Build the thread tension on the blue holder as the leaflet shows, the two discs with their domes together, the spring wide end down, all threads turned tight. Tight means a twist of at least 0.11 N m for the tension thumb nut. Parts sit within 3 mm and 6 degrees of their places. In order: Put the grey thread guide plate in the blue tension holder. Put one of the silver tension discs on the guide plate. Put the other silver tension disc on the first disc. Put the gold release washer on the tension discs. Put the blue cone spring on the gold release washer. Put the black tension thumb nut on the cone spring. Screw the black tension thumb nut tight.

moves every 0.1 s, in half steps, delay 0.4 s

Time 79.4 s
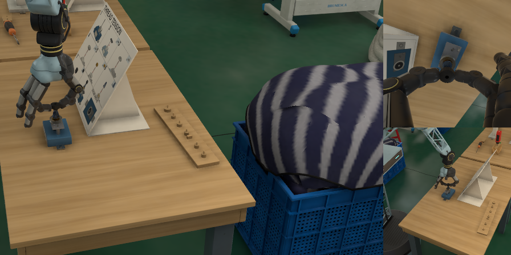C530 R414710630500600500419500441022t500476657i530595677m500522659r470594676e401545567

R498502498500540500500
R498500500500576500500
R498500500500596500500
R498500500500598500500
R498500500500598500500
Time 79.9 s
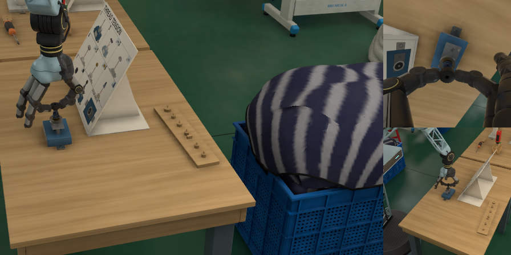C530 R414711630500600500416500445022t500476657i530595677m500521659r470594676e400545568

R498500500500598500500
R500500500500598500500
R500500500500598500500
R500500500500598502500
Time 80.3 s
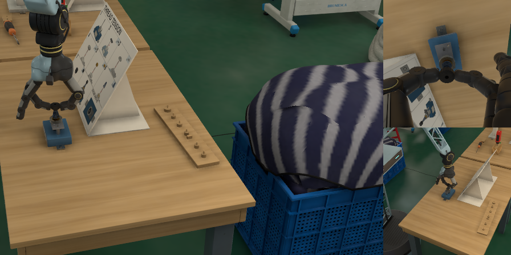C530 R414711630500600500401500510022t500476657i530595677m500521659r470594676e393541576

R498500500500598502500
R500500500500598500500
R500500502500598500500t500504499m500493497
R500500502500596500500t500501500m500498499
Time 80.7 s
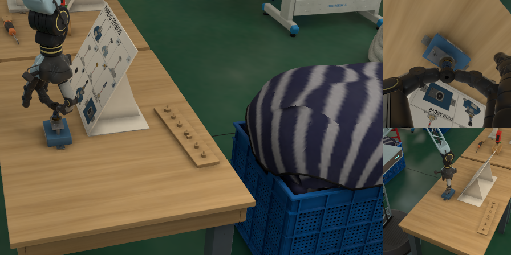C530 R414711630500600500426500568022t500476657i530595677m500521659r470594676e388539582

R500500502500596500500t500499500m500501500
R500500502500598500500
R500502500500584500500t500499500m500501500
R500502500500516500500m500501500e490500516
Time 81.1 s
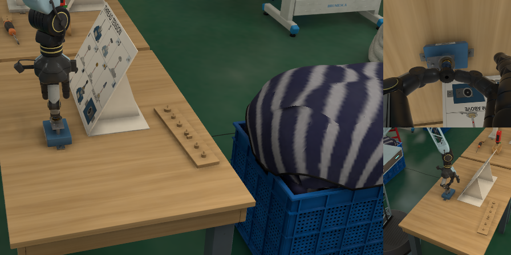C530 R414711630500600500490500600022t500476657i530595677m500521659r470594676e382538589

R500500500498444500500t500497500i500504498m500504500r500504498
R500500500498408500500
R500500500500400500500t500497500
R498500500500400500500i500505498r500505498
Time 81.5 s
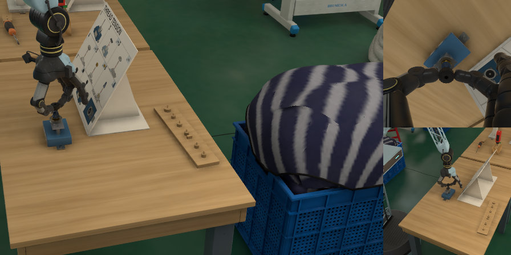C530 R415711630500600501558499582025t500474657i530595677m500522659r470594676e375538596

R498500498500402500500t500499500i500515491r500515492
R500500500500402500500i500516490m500501501r500518489
R500500500500404500500i500516489r500519488
R500500498500404500500i500514490r500514490
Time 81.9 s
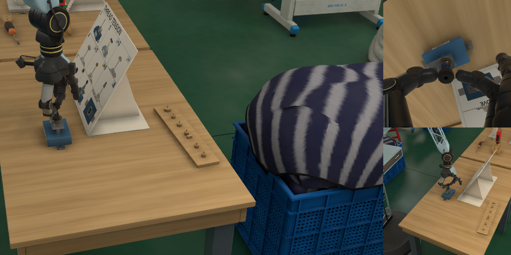C530 R414711630500600500496500600031t500471657i530598675m500526659r470598674e381538590

R500500498500404500500i500510492
R500500498502402500500i500506495r500503497
R500500500502402500500i500502498r500503497
R500500498500404500500
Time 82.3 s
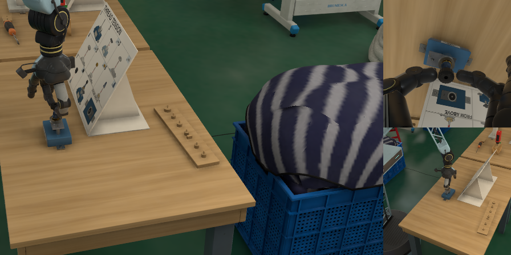C530 R414711630500600500437500578033t500471657i530613666m500526660r470615664e386539585

R500500500500404500500t500502501i500504496m500498500r500504497
R500500500500404500500t500505501m500495500
R500500498502410500500t500509500
R500500498502444500500t500504500m500495500
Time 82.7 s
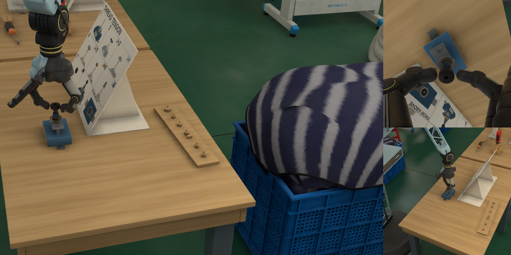C530 R414711630500600500401500516033t500471657i530621661m500527660r470621660e394541576

R500500500500480500500t500499500m500495500
R498500500t500499499m500498499
Rt500502498i500502498m500495497r500496504
R500500500500508500500t500504498i500497502m500494497r500493506
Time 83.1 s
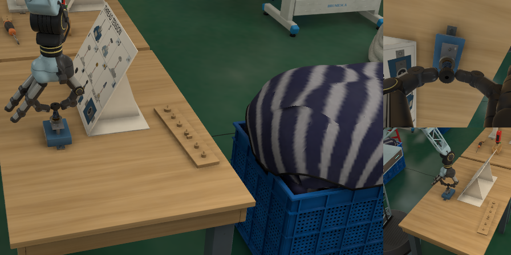C530 R414711629500600500417500444024t500475658i530620661m500523660r470624657e402546566

R500500500500540500500t500502499i500495504m500497499r500493506
R500500502500576500500t500503499i500496503m500496499r500492506
R500498502500596500500t500503499i500498502m500495498r500492506
R500498502500600500500t500504499i500498501m500494498r500492506
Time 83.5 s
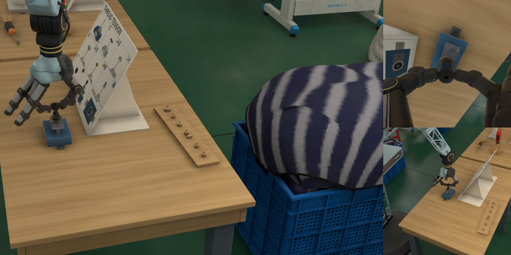C530 R414711629500600500419500441024t500474658i530620661m500521660r470624657e402546566

R500498500500598500500t500505498i500498501m500493497r500492505
R500498500500596500500i500498502m500492497r500492505
R500498500500596500500t500506498i500494504m500491496r500493504e461486545
R500498502500598500500i500495503r500492504
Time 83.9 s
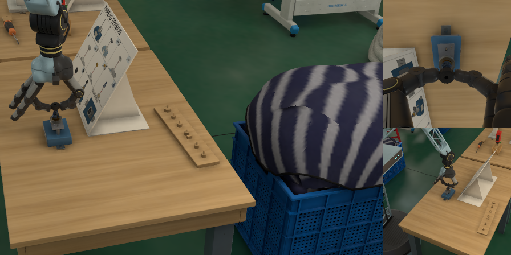C530 R414711630500600500401500484023t500475657i530611668m500521660r470615665e397543572

R500498502500598500500i500499501m500490496
R500498500500598500500r500494503
R500498500500596500500t500507497r500494503
R500500500500596502500t500505498i500503498m500493497r500496502
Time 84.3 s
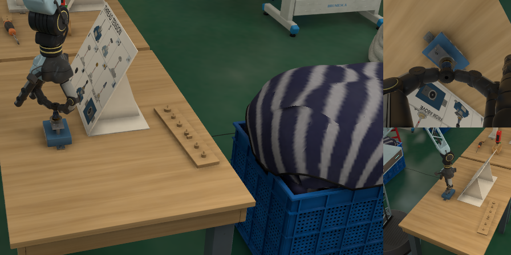C530 R414711630500600500421500561021t500476658i530607671m500520660r470605672e388539583

R500500500500596502500t500502499i500499501m500498499r500501500
R500500500500598500500t500499500i500497502m500501500r500504498
R500498500500598500500
R500500500500584500500t500499500m500501500
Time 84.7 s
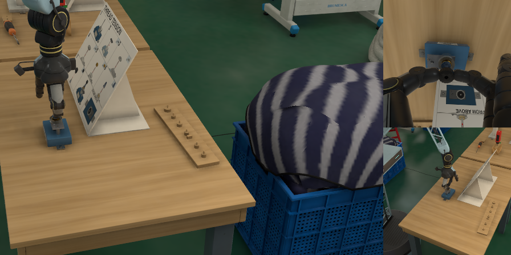C530 R414711630500600500472500596021t500476658i530605672m500520660r470598675e383538588

R500500500498516500500t500499500
R500500500498444500500t500497500i500503498m500504500r500503498
R500500500500406500500t500494500i500509494m500506499r500510494
R500500498500400500500i500512492r500516490
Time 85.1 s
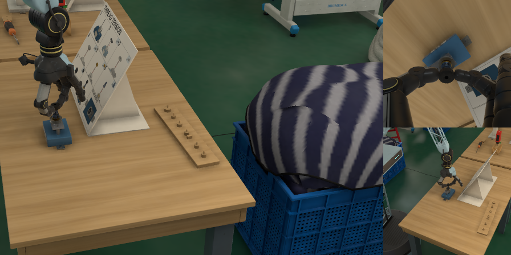C530 R414710630500600501551499586024t500474658i530603673m500522660r470600674e375538596

R498500498500400500500t500497500i500517487m500503500r500518488
R498500500500402500500t500501500i500513490r500513491
R500500498500404500500i500507494r500509493
R500500500500404500500i500505496r500505496e526506467
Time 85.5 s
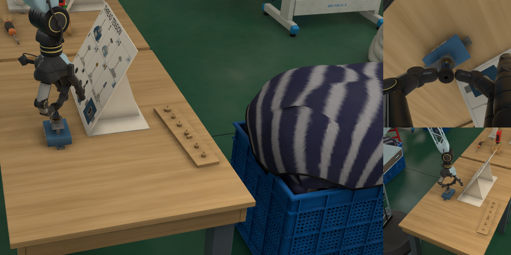C530 R414711630500600500514500599032t500471658i530606672m500526660r470606671e380538591

R500500500500402500500i500505496r500503497
R500500500500402500500
R500500498500404500500i500505496
R500500498502404500500i500505496r500504497
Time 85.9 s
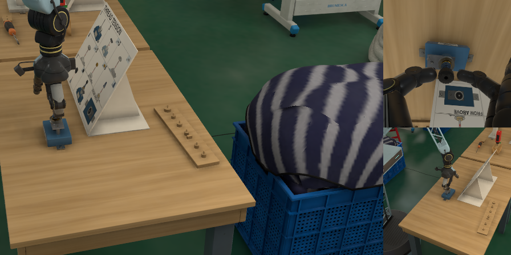C530 R414711630500600500445500583034t500470658i530616664m500528660r470622659e387539584

R500500500502404500500r500503497
R500500498500404500500t500501500m500498500r500503497
R500500498500402500500t500505500m500495500
R500500500500410500500t500508500m500491500
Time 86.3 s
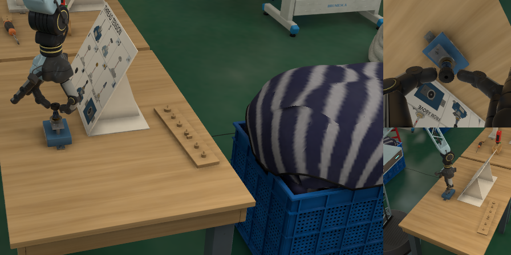C530 R414711630500600500406500534034t500471658i530621660m500528660r470621660e392541578

R502500498500444500500t500506500m500495500
R500500500500480500500t500503500m500495500
Rt500498499m500498499
R498500500t500501498i500496503m500494497r500495504
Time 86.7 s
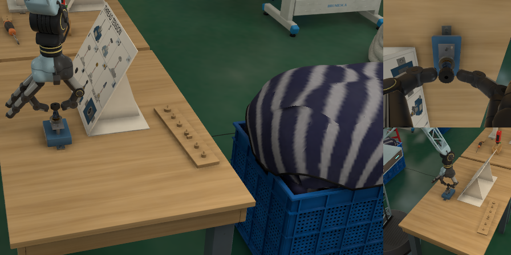C530 R414711630500600500407500463031t500472658i530624657m500526660r470624657e399544569

R498502500502508500500t500503497i500493506m500491495r500493506
R500500502502540500500t500505497i500493506r500493506
R500500502500576500500t500506498i500492506m500490496r500492506
R500500502498596500500i500492506r500492506
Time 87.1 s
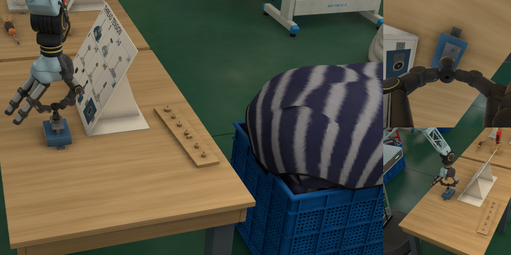C530 R414711629500600499420500441023t500475658i530625657m500522661r470624657e402546566

R500498502500598500500i500492506r500492506
R500498502500598500500i500492505r500492505e463482547
R500498500500598500500i500492505r500492505
R500500502500598500500i500492505r500492505
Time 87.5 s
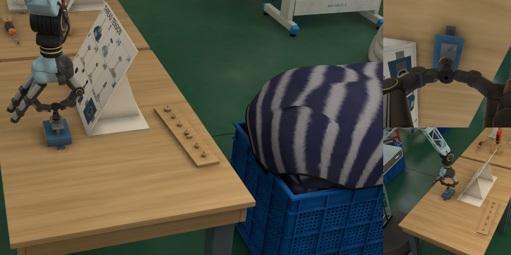C530 R414711629500600500406500466021t500475657i530617663m500520659r470617663e399544569

R500500500500598500500i500492504r500492505
R502500500500596502500
R502500500500596502500
R502498500500598500500i500495502
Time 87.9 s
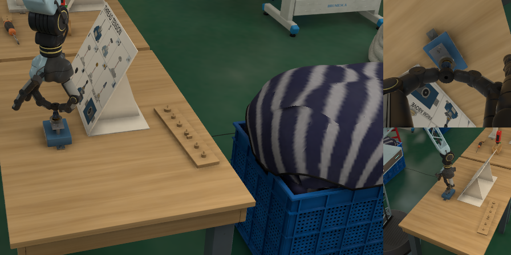C530 R414711630500600500407500537021t500475657i530607670m500520660r470607670e392540578

R500498500498598500500t500504498i500497501m500493497
R500500500500596502500t500501499i500499500m500497499
R502500500500596502500t500499500i500503499m500500499r500501500
R500500498500598500500i500503499m500501500
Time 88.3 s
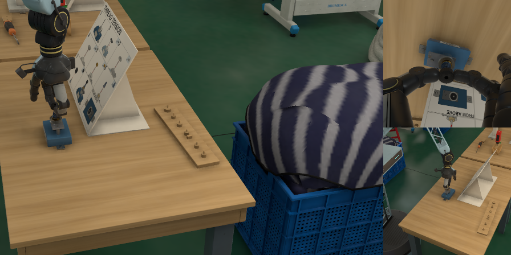C530 R414711630500600501455499589021t500476657i530599674m500520660r470600675e385539586

R500500500500584500500t500499500
R500500500500516500500t500499500m500501500
R500500498500444500500t500497500m500503500
R500500498500406500500t500495501i500508495m500506500r500507495
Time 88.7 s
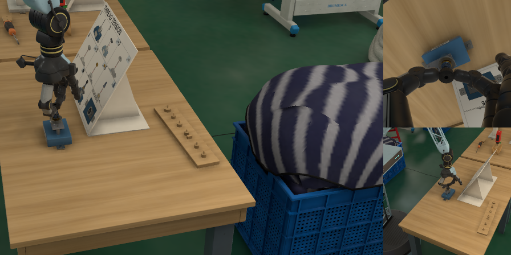C530 R415711630500600500535500594023t500474658i530598675m500521660r470600675e377538595

R498500500500400500500t500495500i500516490r500514491e524502473
R498500502500400498500t500498500i500516490
R498500502500402498500t500501500i500514491m500501500r500512491
R500500498500404500500t500501500i500511492r500507494
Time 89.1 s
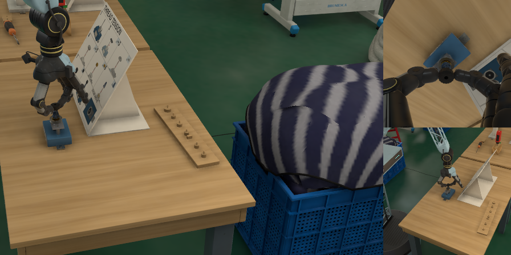C530 R414711630500600500533500595027t500473658i530599674m500523660r470600675e379538592

R500500498500404500500i500508493r500505495
R500500500500402500500i500505495r500506495
R500498500500402500500
R500500498500404500500
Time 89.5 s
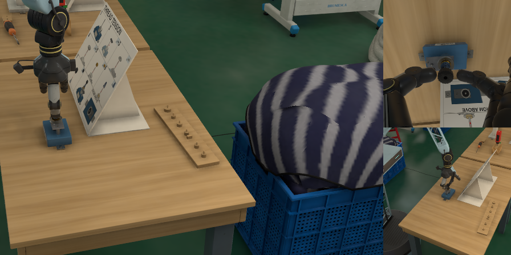C530 R414711630500600500469500595034t500470658i530616664m500527660r470614666e383538588

R500500498500404498500
R500500498500404498500i500501500r500506495
R500500500500404500500t500502500m500498500r500509492
R500500498500402500500t500505500m500495500
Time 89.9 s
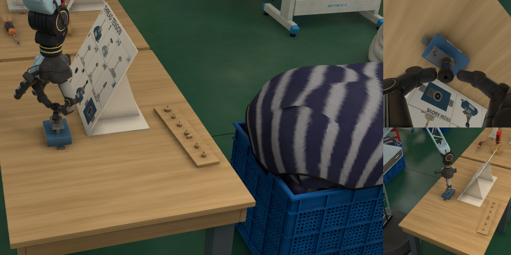C530 R414711630500600500409500542034t500470658i530624657m500527660r470615665e392541578

R500500500500410500500t500509500
R500500500500444500500t500504500m500495500
R500502500502480500500t500499500m500495500
Rm500499500
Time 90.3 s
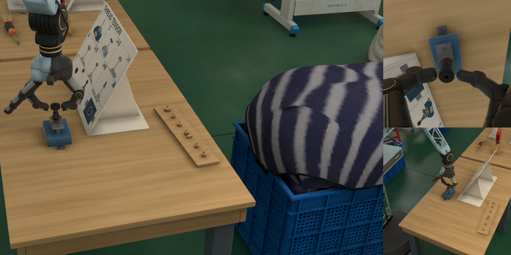C530 R414711630500600500402500481033t500471658i530626656m500527660r470618663e397543572

Rt500501499i500498501m500496498r500503497
R500500500500508500500t500504498i500494505m500494497r500499500
R500500500500540502500t500506497i500492506m500492496r500495504
R500500500500576502500t500505498i500492506r500494505
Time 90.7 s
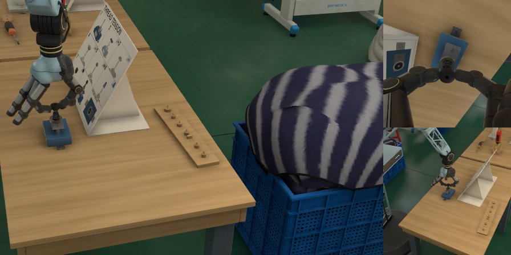C530 R414711630500600500420500441024t500475658i530625657m500521660r470620661e402546566

R500500502500596500500t500506498i500492506m500491497r500495503
R500498502498600500500i500492505r500497502
R500498502500598500500i500492505r500497502
R500500500500596500500i500492505r500493504
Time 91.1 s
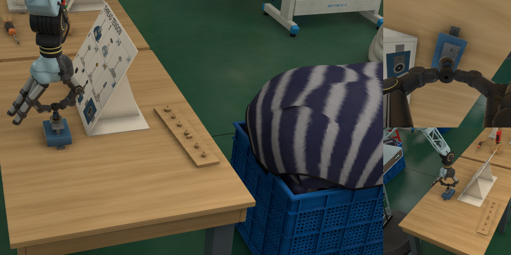C530 R414711629500600500409500458022t500475657i530619662m500520659r470614666e400544569

R500498500500596500500i500492505r500494503
R500500502500598502500i500492505m500491496
R500500500500598502500i500492504r500495503
R500500500498596500500i500492504r500493503
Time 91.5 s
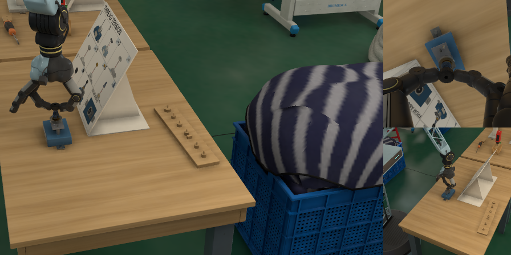C530 R414711630500600500402500520021t500476657i530610668m500520660r470610669e394541576

R500500500498596500500
R500500500500598500500t500504498m500493497r500498501
R502500500500598500500t500502499i500501499m500498499r500503499
R500500500500596500500t500499500i500503498m500500501r500505498e464498541
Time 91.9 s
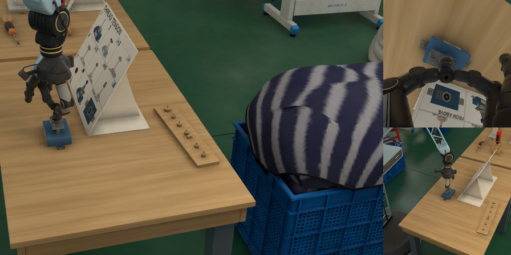C530 R414711630500600500448499585021t500476657i530600674m500520660r470602673e385539586

R500500500500596500500m500501500
R500500500500584500500t500499500
R500500500500516500500t500499500i500501500m500501500
R500500500500444500500t500497500m500503500
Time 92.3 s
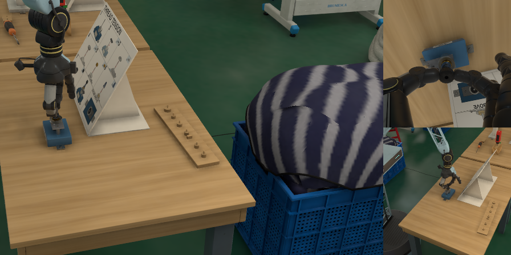C530 R414711630500600500517500598022t500475657i530596675m500520660r470600674e378538593

R500500498500408500500t500494501i500509496m500506500r500508495
R500500500500400500500i500514492r500515490
R498500500500400500500t500498500i500516490r500516489
R500500500500402500500t500501500i500516489m500501500r500514489
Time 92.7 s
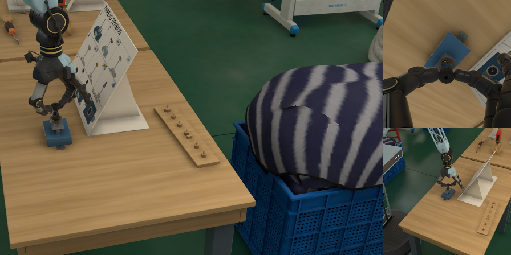C530 R414711630500600500554500584025t500474657i530599674m500522660r470602673e375538596

R500500498500402498500i500512491r500509493
R500500500500402498500i500508494r500506495
R498500500500404500500r500504497
R500500500500404500500i500502498
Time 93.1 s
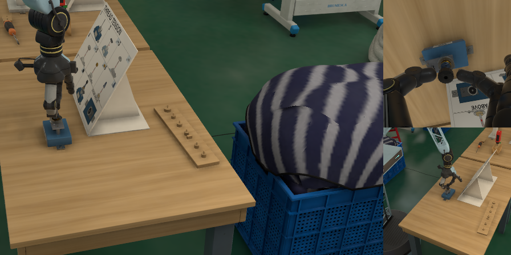C530 R414711630500600500487500599035t500469658i530611667m500527660r470614665e382538589

R500500498500404500500
R500500498500404500500e531512464
R500500498500402500500i500503497
R500500500500402500500t500502500i500502498m500498500
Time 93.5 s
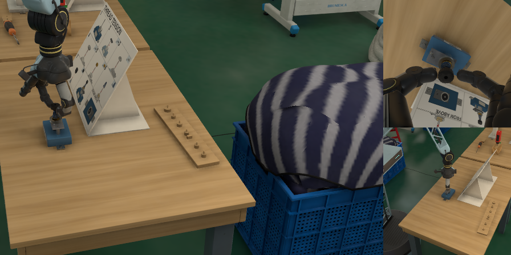C530 R414711630500600500424500565033t500471658i530623658m500527660r470624658e389540582

R500500498500404500500t500505500m500495500
R500500498502410500500t500508500m500495500
R500500500502444500500t500504500m500495500
R500500500500480500500t500498500m500495500
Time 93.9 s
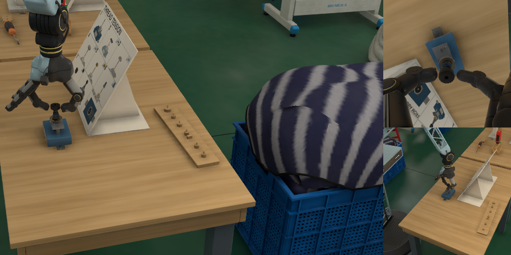C530 R414711630500600500400500498033t500471658i530623659m500527660r470625657e396542574

Rt500498499m500499499
Rt500501499i500502499m500496498r500498501
R500500500500508500500t500505497i500497502m500493496r500494505
R500500500500542500500t500503499i500493506m500495498r500493506
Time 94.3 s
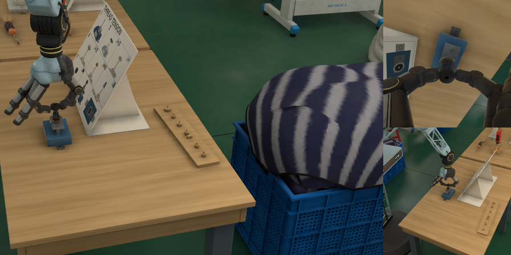C530 R414711629500600500419500442024t500475658i530622660m500523660r470625657e402546566

R500500502500578500500i500492506m500496498r500492506
R500498502500594500500t500501499i500492506r500492506
R500498500500598500500t500502499m500496498r500492506
R500500500500598500500i500498501m500495498r500492505
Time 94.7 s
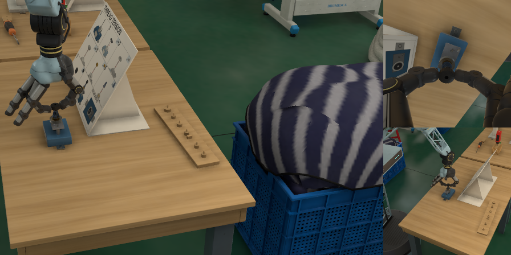C530 R414711629500600500417500445023t500475657i530620661m500521660r470621660e401545567

R500500502500598500500t500503498i500501499m500494497r500492505
R500498502500598500500t500504498m500493497r500492505
R500498500500596500500i500503498m500492496r500492505
R500498500500596502500r500492504
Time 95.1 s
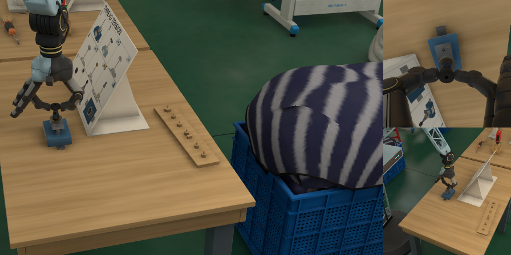C530 R414711630500600500401500511023t500475657i530607671m500521660r470612667e394541576

R500498500500598502500t500506498m500491496
R500498500500598500500r500496502
R500498500500596500500t500504499i500503498m500493498r500498501
R500498500500596500500t500501499i500501499m500498499r500501500
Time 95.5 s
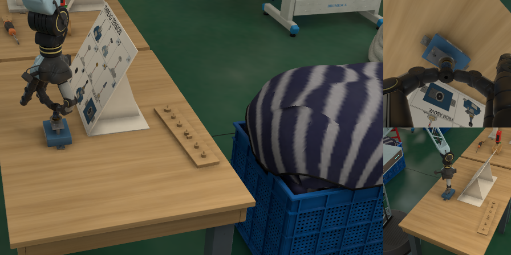C530 R414711630500600500427500568022t500475657i530604673m500520659r470604672e389540582

R500500500500598500500t500499500i500501500m500500499r500502499
R500500500500598500500m500501500e464500541
R500500500500584502500t500499500i500502499
R500498500500516500500t500498500m500501500
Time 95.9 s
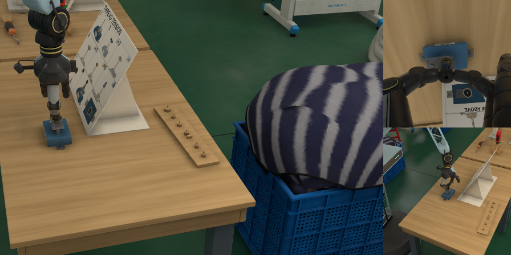C530 R414711630500600501499499600022t500475657i530604673m500520660r470597675e381538591

R500500498498442500500t500496500i500502499m500504499r500503498
R500500498498406500500t500495500i500502499m500505499
R500500500500400500500t500497500
R498500500500402500500t500499500i500508495m500502500r500510495
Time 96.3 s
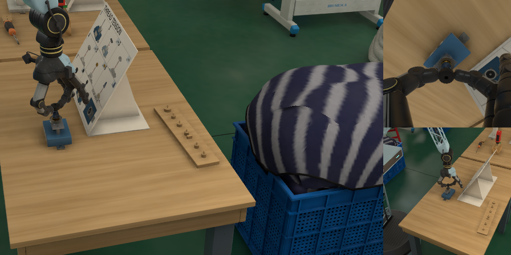C530 R414711630500600501556500583024t500474657i530604673m500521660r470599674e376538596

R498500498500402500500t500501500i500512492m500501501r500516490
R500500500500402500500i500509493r500516489
R500500500502402500500i500512490r500511492
R500500500502404500500i500510492r500509493
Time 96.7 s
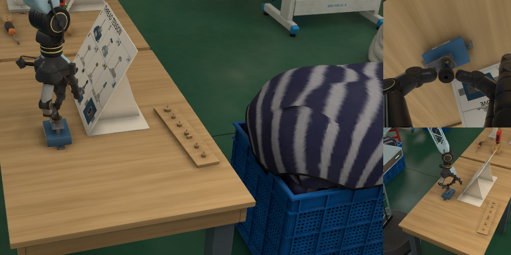C530 R414711630500600500496500600033t500470657i530606672m500526659r470602673e382538589

R500500498500404500500i500508493
R500500500500404498500i500504496r500503497
R500500500500402498500e528510465
R500500498500402500500i500505496r500502498
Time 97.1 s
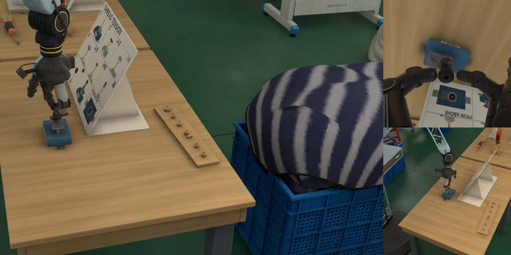C530 R414711630500600500437500578033t500471657i530616664m500527660r470618662e387539583

R500500498500404500500t500502500i500505496m500498500
R500500498500404500500t500505500m500495500
R500500500500410500500t500508500
R500500500500444500500t500504500m500495500
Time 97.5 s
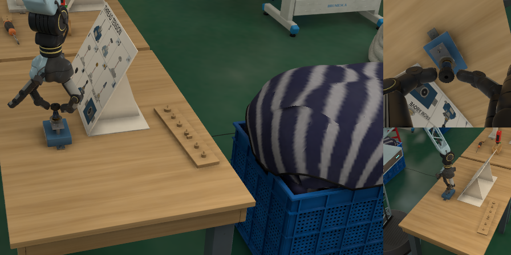C530 R414711630500600500401500516033t500471657i530620661m500527660r470622660e394542575

R500500500500480500500t500498500m500495500
R498500500t500498500m500499499
Rt500501499i500498502m500496498r500500499
R500500500502508500500t500505498i500494505m500493496r500496503
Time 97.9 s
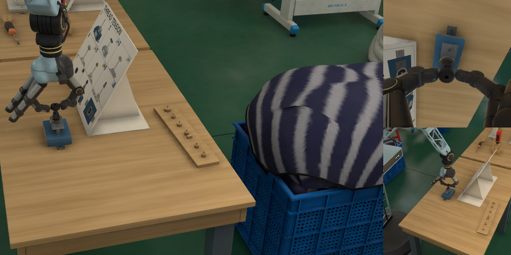C530 R414711630500600500414500448026t500474657i530624657m500523660r470622660e402546567

R500500500502540500500i500492507m500492496r500493506
R500500500500576500500t500506498i500492506m500491497r500493505
R500500502500596502500i500492506r500495504
R500498500500600502500t500506498i500492506r500496503
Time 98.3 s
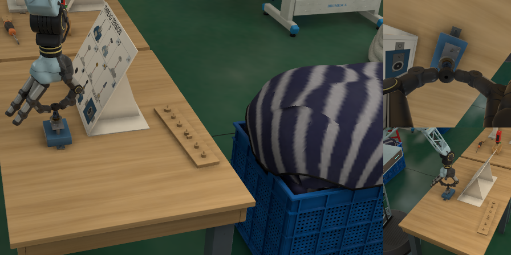C530 R414711629500600500419500441024t500474657i530624657m500521660r470621660e402546566

R500498500500598500500i500492505r500494504
R500500502498596500500i500492505m500491496r500497502
R500500502500598500500i500494504e463486547
R500500500500598500500i500493504r500499501
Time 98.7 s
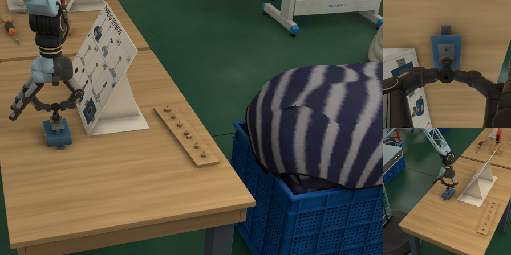C530 R414711630500600500400500493021t500475657i530614666m500520659r470611668e396543573

R500500500500596500500
R500500500500596502500i500497502
R500500500500598502500i500497501r500501499
R500500500500598500500t500504498m500493497r500501499
